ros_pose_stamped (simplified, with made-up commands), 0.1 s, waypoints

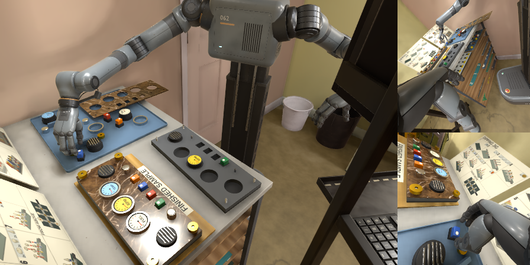R 682 -385 942, 0 0 -100, 93 36 0, 39, tips 16 19 124, 26 74 125, 6 74 125, -13 40 67. L 201 401 1002, 0 0 -100, -50 87 0, 96, tips 17 13 122, 29 -106 123, 6 -107 125, -18 -107 121. Base. Camera 1136 294 1533, -73 -33 -60, -43 90 1
right_pose: {position: {x: 0.6822, y: -0.3847, z: 0.9418}, orientation: {x: 0.566, y: 0.824, z: 0.000, w: 0.002}}
right_gripper: {position: 0.0385}
right_thumb: {thumb_x: 0.0164, thumb_y: 0.0194, thumb_z: 0.1236}
right_index: {index_x: 0.0260, index_y: 0.0743, index_z: 0.1250}
right_middle: {middle_x: 0.0056, middle_y: 0.0745, middle_z: 0.1247}
right_ring: {ring_x: -0.0131, ring_y: 0.0400, ring_z: 0.0666}
left_pose: {position: {x: 0.2012, y: 0.4006, z: 1.0021}, orientation: {x: 0.258, y: -0.966, z: -0.002, w: 0.000}}
left_gripper: {position: 0.0960}
left_thumb: {thumb_x: 0.0169, thumb_y: 0.0127, thumb_z: 0.1219}
left_index: {index_x: 0.0291, index_y: -0.1060, index_z: 0.1235}
left_middle: {middle_x: 0.0056, middle_y: -0.1069, middle_z: 0.1246}
left_ring: {ring_x: -0.0180, ring_y: -0.1070, ring_z: 0.1210}
base: {forward: 0.0000, left: 0.0000, turn_left: 0.000}

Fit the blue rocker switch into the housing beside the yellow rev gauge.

right_pose: {position: {x: 0.6821, y: -0.3836, z: 0.9430}, orientation: {x: 0.564, y: 0.826, z: 0.000, w: 0.003}}
right_gripper: {position: 0.0384}
right_thumb: {thumb_x: 0.0165, thumb_y: 0.0191, thumb_z: 0.1236}
right_index: {index_x: 0.0257, index_y: 0.0744, index_z: 0.1250}
right_middle: {middle_x: 0.0056, middle_y: 0.0746, middle_z: 0.1246}
right_ring: {ring_x: -0.0133, ring_y: 0.0401, ring_z: 0.0658}
left_pose: {position: {x: 0.2016, y: 0.3999, z: 1.0021}, orientation: {x: 0.261, y: -0.965, z: -0.001, w: 0.001}}
